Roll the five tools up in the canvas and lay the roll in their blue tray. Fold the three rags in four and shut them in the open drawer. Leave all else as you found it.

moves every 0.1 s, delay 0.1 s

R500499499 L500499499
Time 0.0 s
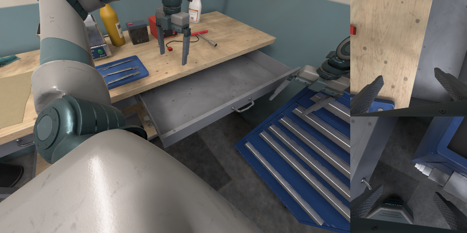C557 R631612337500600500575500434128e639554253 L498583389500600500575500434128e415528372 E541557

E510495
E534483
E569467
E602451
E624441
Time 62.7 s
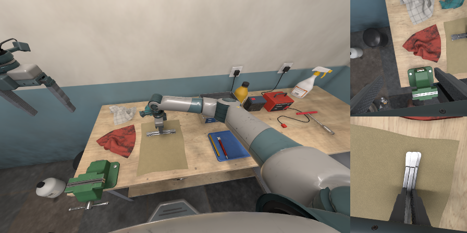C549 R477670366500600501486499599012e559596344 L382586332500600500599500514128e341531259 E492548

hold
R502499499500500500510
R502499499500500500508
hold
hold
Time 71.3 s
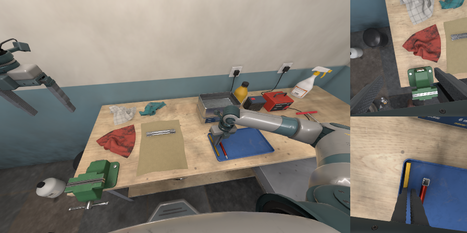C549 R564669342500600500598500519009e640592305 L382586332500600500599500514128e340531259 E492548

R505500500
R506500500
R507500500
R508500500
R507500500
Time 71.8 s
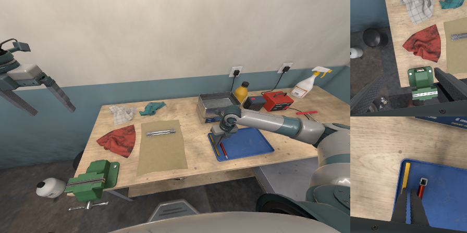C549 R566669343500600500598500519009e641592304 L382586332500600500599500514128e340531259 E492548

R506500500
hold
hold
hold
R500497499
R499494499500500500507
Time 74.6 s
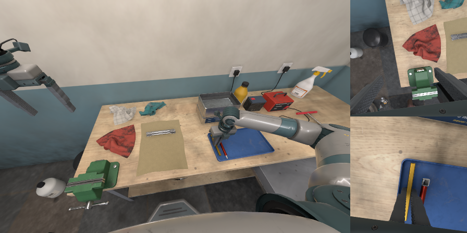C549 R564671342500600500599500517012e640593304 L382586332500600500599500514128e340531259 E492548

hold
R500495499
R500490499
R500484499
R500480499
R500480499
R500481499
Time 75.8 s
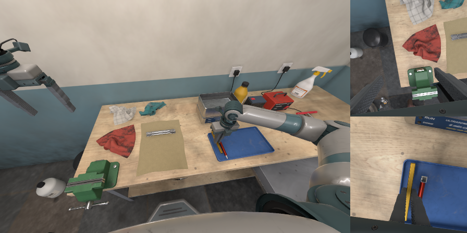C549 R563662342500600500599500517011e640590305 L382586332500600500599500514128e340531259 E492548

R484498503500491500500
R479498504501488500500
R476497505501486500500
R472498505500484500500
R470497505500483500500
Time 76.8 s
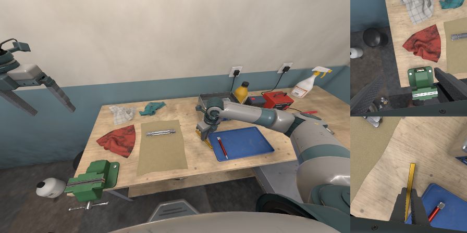C549 R544661347500600500585500553011e623595320 L382586332500600500599500514128e340531259 E492548

R458498508501475501500
R458498509501475501500
R458498508500475500500
R458498508500476500500
R457498508500476500500
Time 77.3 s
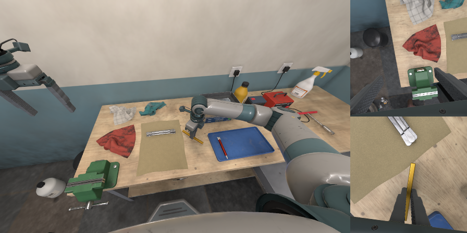C549 R526661351500600500559500581011e608597330 L382586332500600500599500514128e340531259 E492548

R458498508501477501500
R459498507501477501500
R461498507501478501500
R462498507500480500500
R464498507500481500500
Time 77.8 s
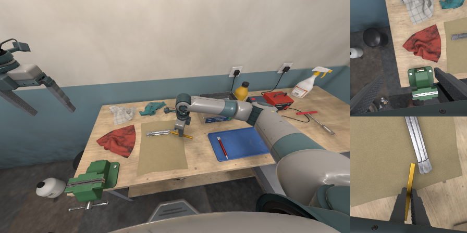C549 R510661354500600500531500595011e592596338 L382586332500600500599500514128e340531258 E492548

R465498506501483500500
R468498505501485501500
R470498504501487501500
R474498504500489501500
R477499503500490500500
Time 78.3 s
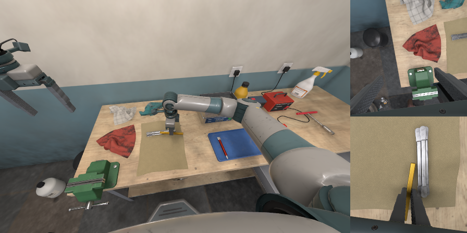C549 R494660357500600500504500600011e578595342 L382586332500600500599500514128e341531258 E492548

R480501502500492500500
R481504502501493500500e478497504
R482507502501494500500
R483510501500495500500
R484512501500495501500
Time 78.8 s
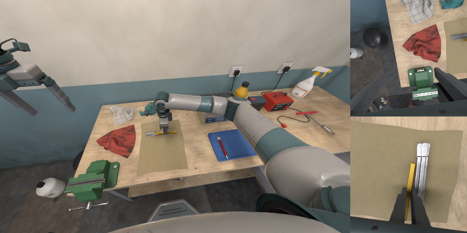C549 R485661359500600500493500600011e568594344 L382586332500600500599500514128e341531258 E492548

R486512500500496501500
R489511501
R491509500501498500500
R495505500501498500500
hold
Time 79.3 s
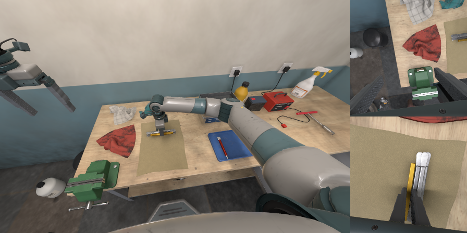C549 R478667360500600500487500599011e562596344 L382586332500600500599500514128e341531258 E492548

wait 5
R502498499
hold
hold
R501500499
R501502499
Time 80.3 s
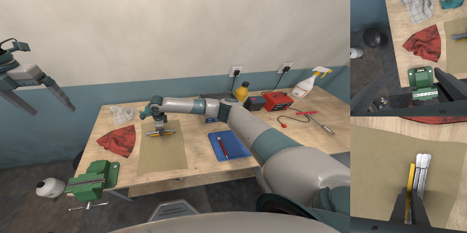C549 R478668360500600501485499599011e562596343 L382586332500600500599500514128e341531259 E492548

R501504499
R501505499
R501504499
hold
hold
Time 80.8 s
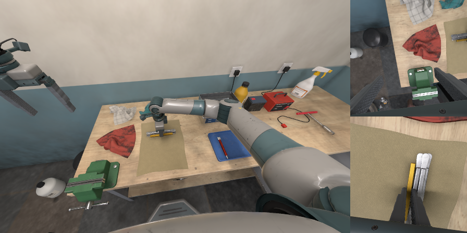C549 R478670360500600500486500599011e562598343 L382586332500600500599500514128e341531258 E492548

hold
R501499498500500500510
R502498498499500500506
hold
R502499498
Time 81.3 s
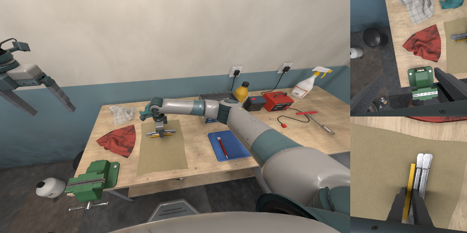C549 R478670359500600500485500599017e562598343 L382586332500600500599500514128e341531259 E492548

hold
hold
R501499499
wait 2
R501493499
R501487498
R502480498
R502478498
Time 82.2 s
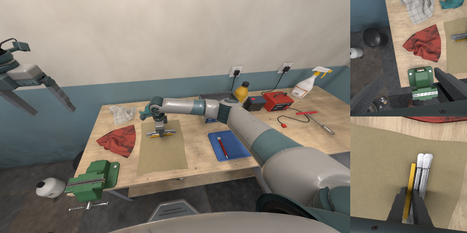C549 R478668359500600500485500599017e562597343 L382586332500600500599500514128e341531259 E492548

R502480498
R503483497
R506488496500502500500
R510491496500503500503
R515494495500506500500
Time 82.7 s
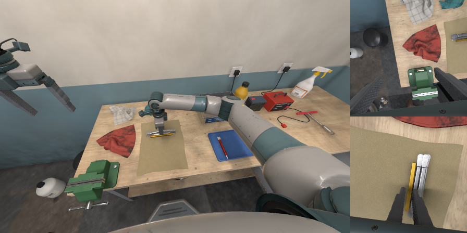C549 R479661358500600500486500599017e563594345 L382586332500600500599500514128e341531259 E492548

R519495494500508500500
R524495492500510500500
R529495492500512500500
R534495491500514500500
R537495491500516500503
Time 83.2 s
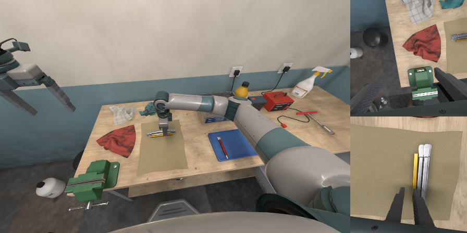C549 R486659356500600500497500600020e571594344 L382586332500600500599500514128e341531259 E492548

R541496490500518500500
R544496489500520500500
R546496489500521500500e543501488
R548496489499522500500e544498487
R550497489499523500500
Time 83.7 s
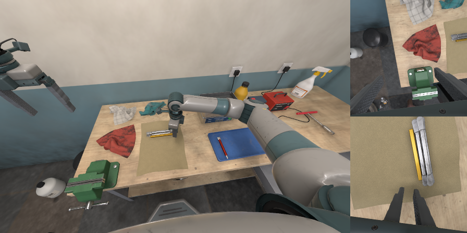C549 R503657352499600501524499597023e587596340 L382586332500600500599500514128e340531259 E492548

R551497489499524500500
R552497489500525500503
R552497488500525499500
R553498488499525499500
R552497489499524500500
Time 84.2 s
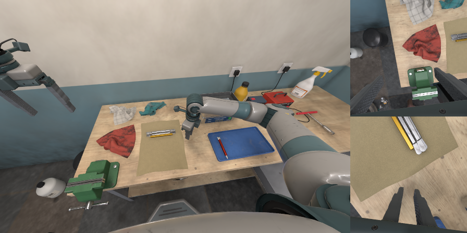C549 R521656349499600501552500585026e607595332 L382586332500600500599500514128e340531259 E492548

R552498489499524500500
R550498489500523500503
R548498489500522499500
R546498490500521499500
R543498491500519500500
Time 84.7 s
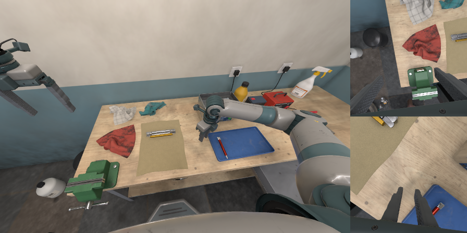C549 R544656344500600501580500560029e626593320 L382586332500600500599500514128e340531259 E492548

R541499491500518500500
R537499493500516500500
R533499493500515500503
R528499494500513500500
R524499495500511500500
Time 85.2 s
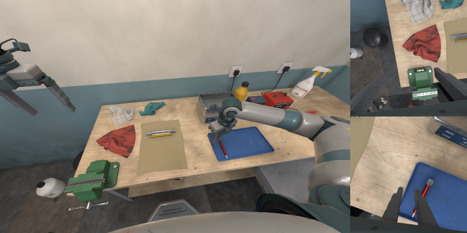C549 R559655341500600501592500539029e639588308 L382586332500600500599500514128e340531259 E492548

R521502495500509500500
R518504496500508500500
R516508496500508500500
R515511497500508500500
R514513497500507499500
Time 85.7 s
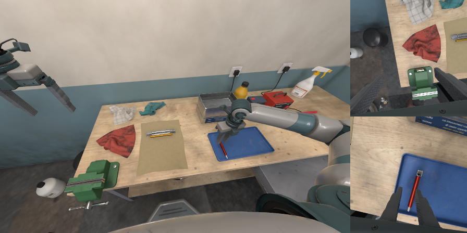C549 R569657339500600501597500524032e645585301 L382586332500600500599500514128e340531259 E492548

R512513497500506500500
R510512497500505500500
R508510497500504500500
R505506498
hold
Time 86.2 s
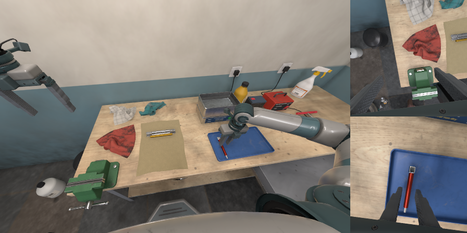C549 R574662339500600500599500515032e648585297 L382586332500600500599500514128e340531259 E492548

hold
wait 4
R499499499
hold
hold
hold
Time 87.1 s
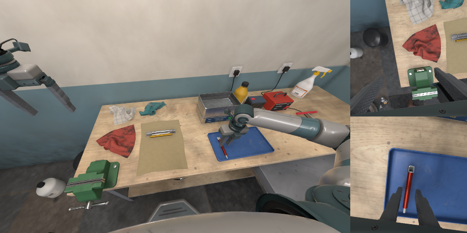C549 R574663338500600500599500515032e648586297 L382586332500600500599500514128e340531259 E492548

R500504499
R500509499
R500515498
R500517499e497504502
R500516499e498503502
R501513499e498504501
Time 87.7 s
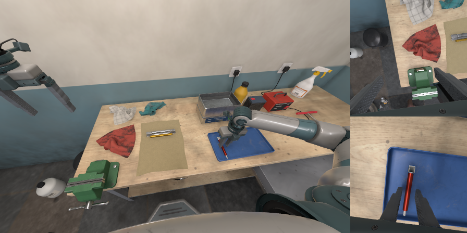C549 R574666338500600500599500515032e647587297 L382586332500600500599500514128e340531259 E492548

R500508498
hold
R500500499
hold
hold
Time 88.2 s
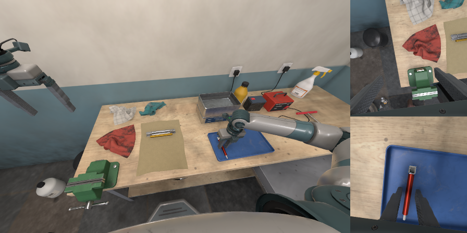C549 R574671338500600500599500515032e647588297 L382586332500600500599500514128e340531259 E492548

R501500499500499500468
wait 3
R500499499
hold
hold
R500495499
R500490500
